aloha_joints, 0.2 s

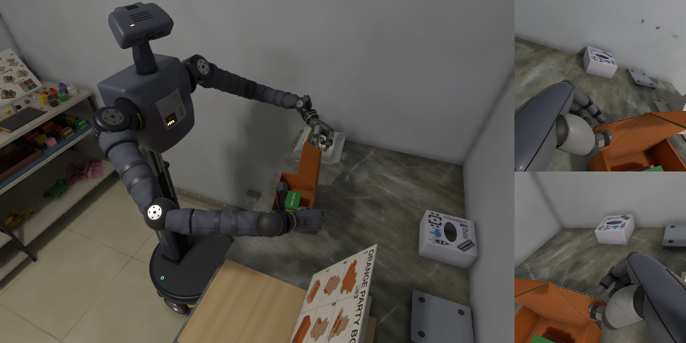R joints 60 27 -54 58 103 -47 9, 699 -79 1101, -17 78 -60, 98 21 1, 6, tips 15 32 124, 15 62 125, 7 43 74, -10 40 66, -21 39 60. L joints 27 51 -27 90 90 -35 33, 625 257 1099, 18 -84 -50, -98 -21 -1, 4, tips 15 -34 125, 15 -61 126, 6 -43 74, -10 -40 66, -22 -39 60. Torso joints 846. Base. Camera 858 -744 1875, -35 66 -67, 90 44 -3
[0.476, 0.895, -0.463, 1.566, 1.570, -0.619, 0.576, 0.04, 0.015, -0.034, 0.125, 0.015, -0.061, 0.126, 0.006, -0.043, 0.074, -0.010, -0.040, 0.066, -0.022, -0.039, 0.060, 1.044, 0.472, -0.941, 1.008, 1.805, -0.820, 0.163, 0.06, 0.015, 0.032, 0.124, 0.015, 0.062, 0.125, 0.007, 0.043, 0.074, -0.010, 0.040, 0.066, -0.021, 0.039, 0.060, 0.846, 0.000, 0.000, 0.000]

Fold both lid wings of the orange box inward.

[0.487, 0.897, -0.490, 1.568, 1.565, -0.600, 0.589, 0.00, 0.015, -0.039, 0.125, 0.016, -0.055, 0.126, 0.006, -0.043, 0.074, -0.010, -0.040, 0.066, -0.022, -0.039, 0.060, 1.036, 0.469, -0.946, 1.020, 1.797, -0.806, 0.172, 0.00, 0.015, 0.037, 0.124, 0.015, 0.057, 0.125, 0.007, 0.043, 0.074, -0.010, 0.040, 0.066, -0.021, 0.039, 0.060, 0.846, 0.000, 0.000, 0.000]
